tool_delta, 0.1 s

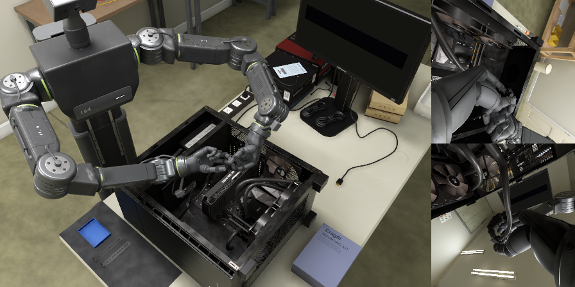R 10 830 688, 81 -35 -48, 55 15 82, 22, tips 12 22 104, 20 57 106, 5 57 106, -8 34 56, -17 33 50. L 28 826 685, -86 7 -50, -25 -92 30, 5, tips 15 -27 104, 13 -51 105, 5 -38 52, -9 -36 47, -18 -35 43. Base. Camera 1169, -2 73 68, 100 2 0

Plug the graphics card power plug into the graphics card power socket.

R501500504500500500501t500500500i500500500m500500500r500500500l500500499 L500500500500500500495t506469485i507530483m500500500r500501500l500500500 B500500500
